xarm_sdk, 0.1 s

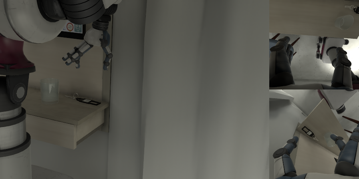R 444 -63 184, 0 20 -98, -76 64 13, 93, tips 0 -56 145, 23 103 129, 0 55 146, -23 103 129. L 370 317 276, 0 0 -100, 0 -100 0, 126, tips 0 76 145, 23 -74 147, 0 -74 147, -23 -74 147. Camera -657 -691 480, 89 36 -29, 39 -92 5
right.set_servo_cartesian([444.1, -62.8, 183.8, 172.6, 8.8, -131.0])
right.set_gripper_position(630)
right.move_thumb(0.0, -56.3, 145.0)
right.move_index(23.0, 102.8, 129.0)
right.move_middle(0.0, 54.9, 146.5)
right.move_ring(-23.0, 102.8, 129.0)
left.set_servo_cartesian([369.8, 316.9, 276.0, 179.7, -0.2, 0.0])
left.set_gripper_position(850)
left.move_thumb(0.0, 75.7, 144.9)
left.move_index(23.0, -74.1, 146.5)
left.move_middle(0.0, -74.1, 146.5)
left.move_ring(-23.0, -74.1, 146.5)

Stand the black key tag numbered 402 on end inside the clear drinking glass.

right.set_servo_cartesian([431.8, -44.0, 155.9, 173.1, 12.0, -121.9])
right.set_gripper_position(641)
right.move_thumb(0.0, -56.8, 144.3)
right.move_index(23.0, 102.8, 129.3)
right.move_middle(0.0, 55.8, 146.3)
right.move_ring(-23.0, 102.8, 129.3)
left.set_servo_cartesian([364.5, 332.2, 275.0, 180.0, 0.0, 0.0])
